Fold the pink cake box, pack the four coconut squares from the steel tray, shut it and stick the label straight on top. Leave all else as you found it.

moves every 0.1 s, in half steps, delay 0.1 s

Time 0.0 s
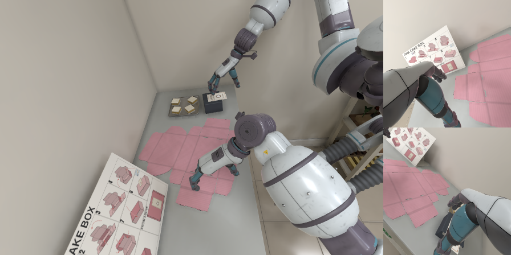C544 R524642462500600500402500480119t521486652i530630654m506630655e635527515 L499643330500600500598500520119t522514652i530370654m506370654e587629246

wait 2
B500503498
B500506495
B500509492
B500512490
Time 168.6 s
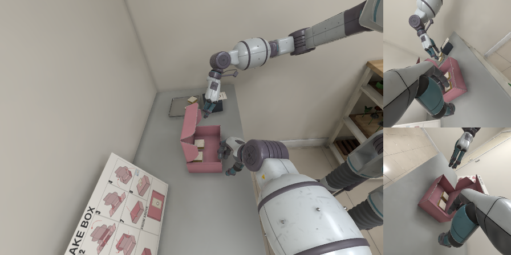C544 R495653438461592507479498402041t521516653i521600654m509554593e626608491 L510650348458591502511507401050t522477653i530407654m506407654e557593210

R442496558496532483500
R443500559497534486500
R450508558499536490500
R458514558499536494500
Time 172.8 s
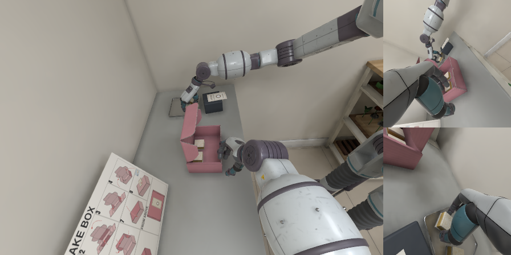C544 R467676479487597522415500447028t521524653i522591654m509554587e607615479 L510650348458591502511507401050t522477653i530407654m506407654e557593210

R499458497
R500474500
hold
hold
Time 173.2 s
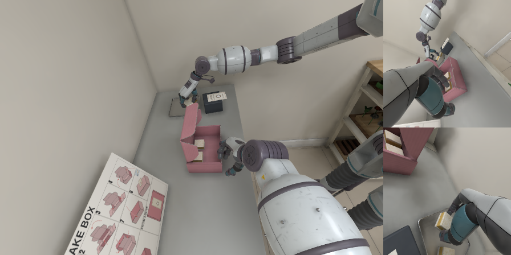C544 R467669478486597522415500447027t522525653i522591654m509554586e607613481 L510650348458591502511507401050t522477653i530407654m506407654e557593210

hold
R510472480500492500500
R520448461500482500500
R528446449500474500500
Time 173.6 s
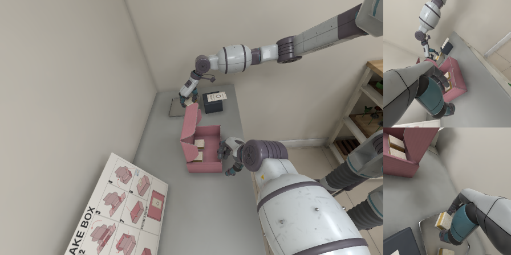C544 R469665476486597522417500444027t522525653i522591654m509554586e608612482 L510650348458591502511507401050t522477653i530407654m506407654e557593210

R534462443500468500500
R533470441498464499500
R532472440498460499500
R535476439498460499500
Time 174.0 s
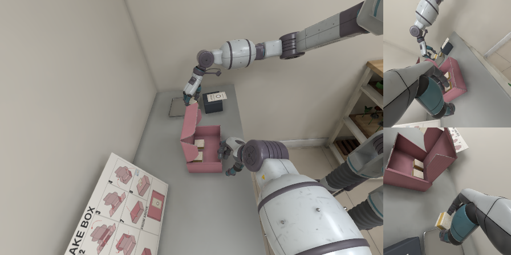C544 R475657463480596518433500426027t522525653i522591654m509554586e612609486 L510650348458591502511507401050t522477653i530407654m506407654e557593210

R537480438498462499500
R546484437498462499500
R552492434498460499500
R561500432499460497500
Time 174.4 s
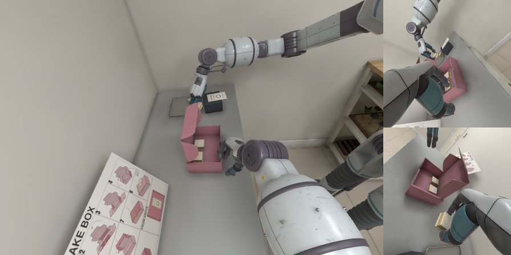C544 R484653449475596512457500410027t522525653i522591654m509554586e614608487 L510650348458591502511507401050t522477653i530407654m506407654e557593210

R564506430498462496500
R559508426497466498500
R550510418498470499500
R535508408499478497500
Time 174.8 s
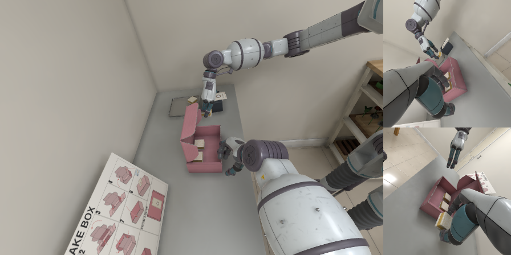C544 R496653436474596505480500402026t522525653i522591654m509554586e618609488 L510650348458591502511507401050t522477653i530407654m506407654e557593210

R519506400499488497500
R506510402498494499500
R497516408
R491530425
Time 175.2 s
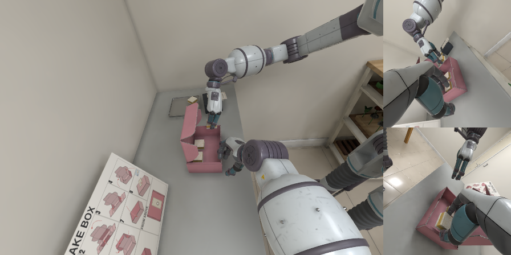C544 R500655415474597503491500400026t522525653i522590654m509554586e615614484 L510650348458591502511507401050t522477653i530407654m506407654e557593210

R485542445
R486556467
R485562483
R490562494
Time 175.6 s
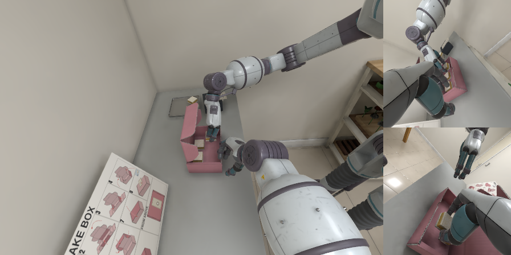C544 R497666402474597502491500400026t522526653i522590654m509554586e610620476 L510650348458591502511507401050t522477653i530407654m506407654e557593210

R493552496
R497544498
R500540500t500502500i500498500
R502524501t500501500i500499500
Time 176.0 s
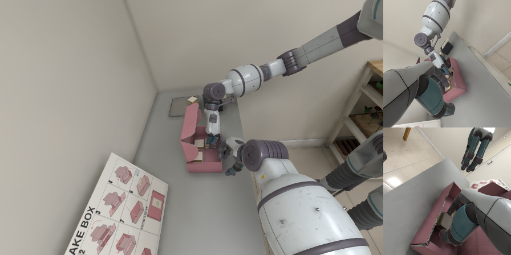C544 R496677401474597502491500400026t522526653i522590654m509554586e610624472 L510650348458591502511507401050t522477653i530407654m506407654e557593210

R502508501t500499500i500501500
R500500500
Rt500499500i500501500
Rt500499500i500501500
Rt500497500i500502500
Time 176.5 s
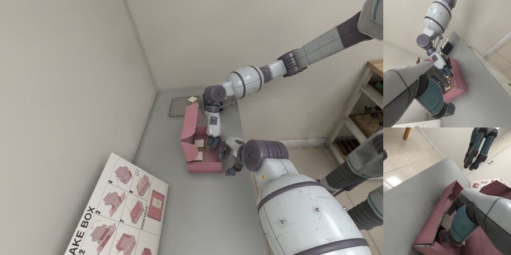C544 R496679401474597502491500400029t522524653i522592654m509554586e610625471 L510650348458591502511507401050t522477653i530407654m506407654e557593210

Ri500502500
hold
Rm500500502
Rt500499500i499501500m500500504
Rm500500505
Ri499502500m500500504
Rt500499500
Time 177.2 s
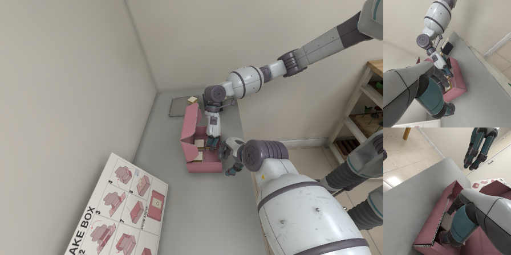C544 R496679401474597502491500400033t521521653i521594654m509554590e610625472 L510650348458591502511507401050t522477653i530407654m506407654e557593210

Rm500501502
R500494500
R503464502
R507432504
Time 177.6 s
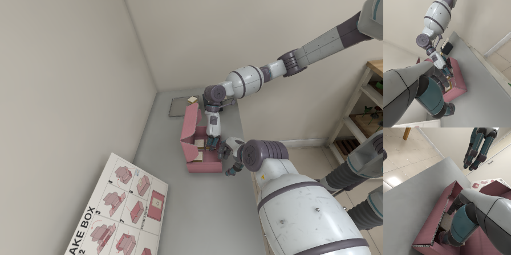C544 R496679401474597502491500400034t521520653i521596654m509554593e610625472 L510650348458591502511507401050t522477653i530407654m506407654e557593210

R511418509
R516422520t500498500i500502500
R516432539
R514448556
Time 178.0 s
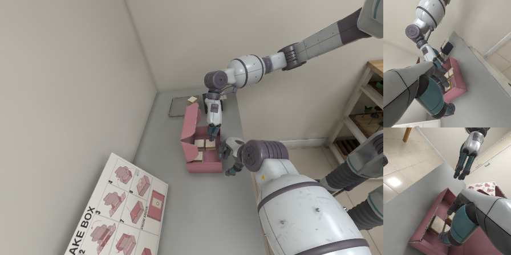C544 R498663404474596502491500400035t521520653i521596654m509555593e611619477 L510650348458591502511507401050t522477653i530407654m506407654e557593210

R509468575t500496500i500503500
R504484590t500497500
R494492598501504498500e522466533
R483494596501510498500e514470526
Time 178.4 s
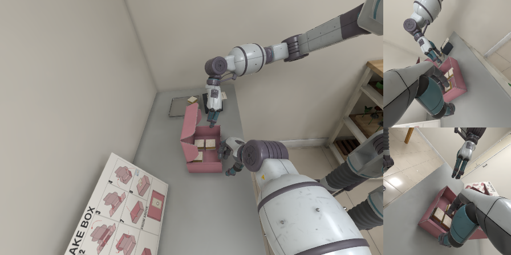C544 R501655422474596502491500400041t521516653i521600654m509555593e616612485 L510650348458591502511507401050t522477653i530407654m506407654e557593210

R469494592500516500500e504478517
R459496590500520500500
R449496586501524498500
R442496586501526498500
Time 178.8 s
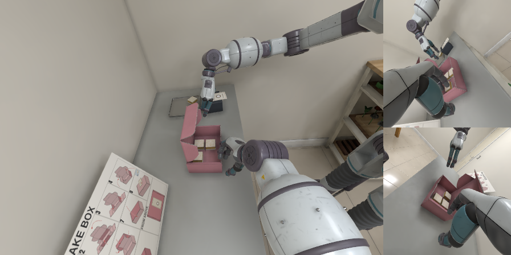C544 R493654442475597505478499402041t521516653i521600654m509555593e617607489 L510650348458591502511507401050t522477653i530407654m506407654e557593210

R441496584500528500500
R441496584500530500500
R443496585503528499500
R448500585503528499500
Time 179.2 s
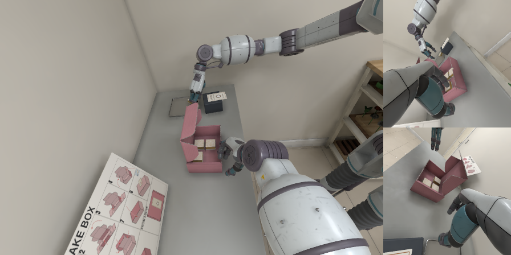C544 R481653461478597509458499409041t521516653i521600654m509555593e612606488 L510650348458591502511507401050t522477653i530407654m506407654e557593210

R458510584502528501500
R468520586502526501500
R483530589503524502500
R495540589503524502500
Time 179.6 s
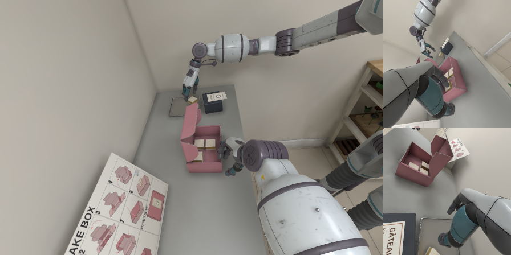C544 R473655478481597512443499418041t521516653i521600654m509555593e606605486 L510650348458591502511507401050t522477653i530407654m506407654e557593210

R501546591502524501500
R502546585502522501500
R502530552
R502512516503504499500
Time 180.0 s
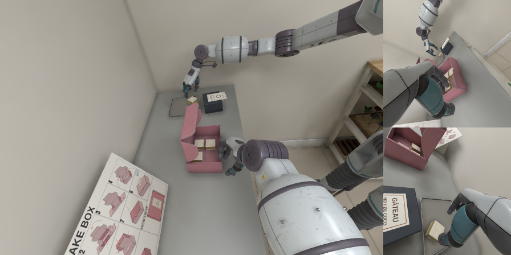C544 R473663497483597516430499428041t521516653i521600654m509555593e606605486 L510650348458591502511507401050t522477653i530407654m506407654e557593210

R501500498503502499500
hold
hold
R497532505
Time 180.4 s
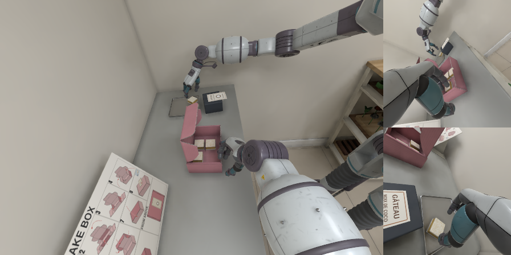C544 R473665499483597517429500430041t521516653i521600654m509555593e606605486 L510650347458591502511507401050t522477653i530407654m506407654e557593210

R495562508
R495572504e486518481
R496556502
R498530499
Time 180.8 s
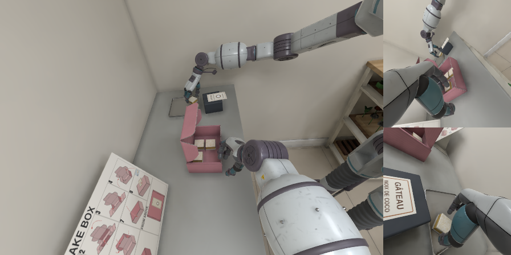C544 R472677501484597517429500430041t521516653i521600654m509555593e604608483 L510650348458591502511507401050t522477653i530407654m506407654e557593210

R503510499
R502498501
Rt500503500i500498500
Rt500506500i500495500
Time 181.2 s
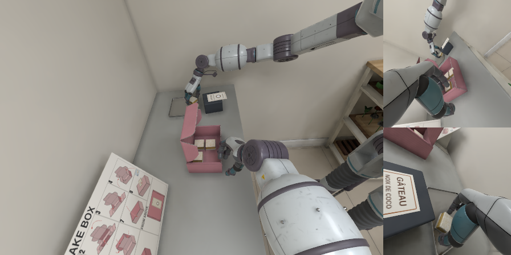C544 R472679501483597517429500430041t521516653i521600654m509555593e603609482 L510650348458591502511507401050t522477653i530407654m506407654e557593210

hold
Rt500504500i500495500
Rt500503500i500496500
Rt500503500i500496500
Rt500499500i500500501
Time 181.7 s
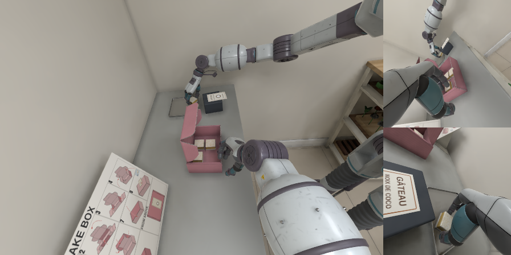C544 R472679501483597517429500430031t521522653i522594654m509555593e603609482 L510650348458591502511507401050t522477653i530407654m506407654e557593210

Rt500502500i500498500m500500498
Rm500499496
Rt500504500i500496500
R500496500m500500496
R500480500i500496500m500500497
R500464500t500504499i500495499m500500497
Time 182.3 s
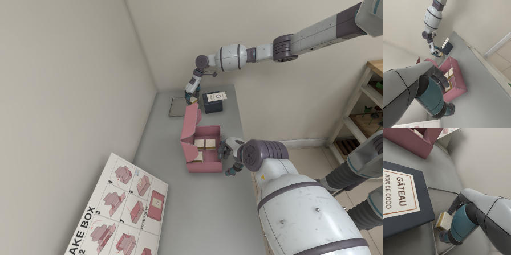C544 R472679501483597517429500430029t521523653i522592655m509554589e603609482 L510650348458591502511507401050t522477653i530407654m506407654e557593210

R500454500t500505499m500500498
R500458500
R500474500
hold
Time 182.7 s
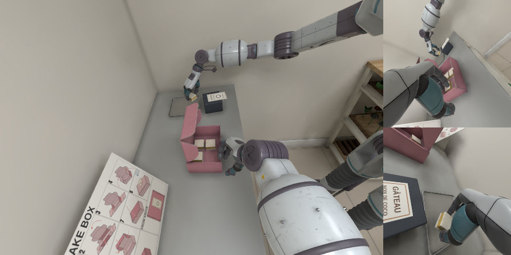C544 R472670501483597518428500430028t521524653i522591655m509554586e605607484 L510650348458591502511507401050t522477653i530407654m506407654e557593210

hold
hold
hold
Lt500504501i499494501m500505498
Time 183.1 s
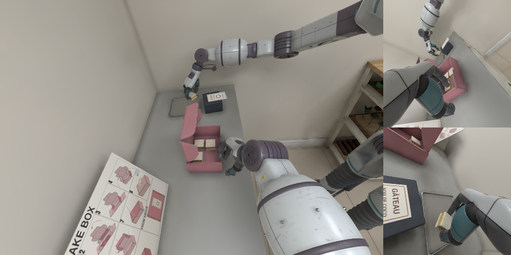C544 R472669501483597517429500430027t521525653i522591655m509554586e605606485 L510650348458591502511507401050t522477653i530407654m506407654e557593210

Lt500515502i497482502m500521485
Lt500527501i494475501m502536461
Lt500530498i493471497m502530450
Lt500522497m502515458
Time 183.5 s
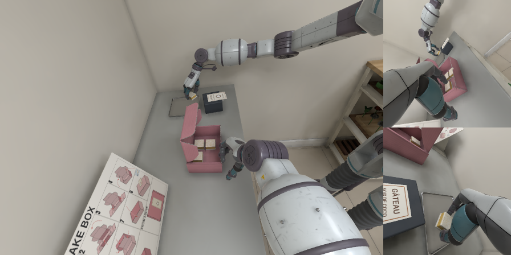C544 R472669501483597517429500430027t521525653i522591654m509554586e605606485 L510650348458591502511507401066t521497655i525385656m507438626e557593210

Lm501503482
Lm500502492
Lm500501496
R502494497 Lt500494501i500501500m500500496
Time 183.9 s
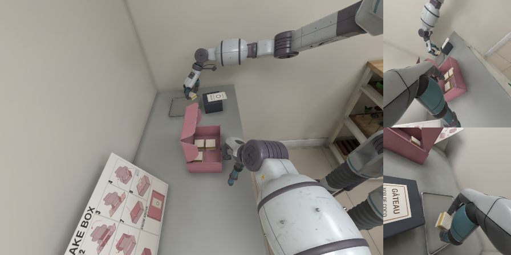C544 R472669501483597517429500430027t521525653i522590654m509554586e605606485 L510650348458591502511507401085t521514652i522371653m508445597e557593210

R507466478500496500500 L499502497503500499500t500491501i500504501
R513438458500490500500 L498502492506500499500t500489501i500507502
R519434434500484500500 L499500490506500499500t500489500i500509501
R523448417500480500500 L499502490506500499500t500489500i500511501
